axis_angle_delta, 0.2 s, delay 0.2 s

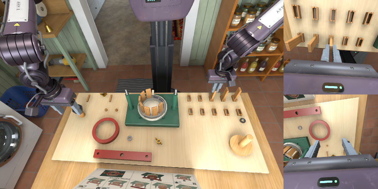R 546 -359 244, 0 0 -100, -4 -100 0, 65. L 326 263 94, 0 0 -100, -1 -100 0, 8. Base. Camera 832 -1 728, -60 -13 -79, -7 99 -11

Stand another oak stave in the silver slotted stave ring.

right position: 0.0 0.0 0.0
left position: 0.1 -0.7 3.1; rotation: -0.03 0.03 1.00 1.5; gripper: 0.0
base: 0.0 0.0 0.0
